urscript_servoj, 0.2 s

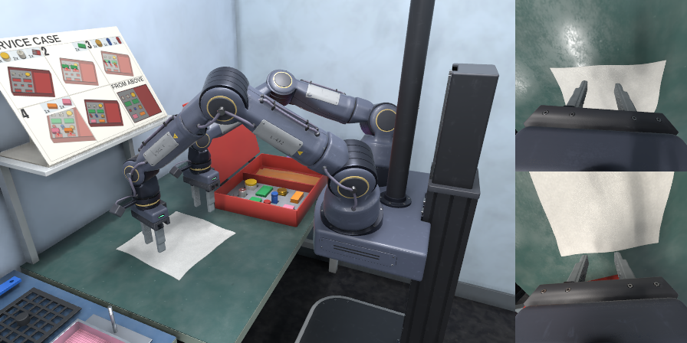R joints -26 80 31 53 -49 73 -18, 508 174 73, 0 0 -100, 98 -20 0, 49. L joints 19 47 0 78 -25 52 69, 535 377 56, -1 0 -100, 96 -29 -1, 50. Torso joints 485. Base. Camera -101 1014 657, 41 -81 -42, -90 -44 -3
servoj([-0.4520, 1.3927, 0.5337, 0.9187, -0.8587, 1.2707, -0.3164]) # right
rq_move(143) # right
servoj([0.3399, 0.8122, 0.0084, 1.3624, -0.4402, 0.9035, 1.2098]) # left
rq_move(138) # left
set_torso([0.485])
set_base([0.000, 0.000, 0.0000])

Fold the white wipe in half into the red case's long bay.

servoj([-0.4540, 1.4629, 0.5258, 0.8379, -0.8725, 1.2517, -0.3932]) # right
servoj([0.3349, 0.8615, -0.0140, 1.3257, -0.4205, 0.8770, 1.2813]) # left
set_base([0.000, 0.000, -0.0003])
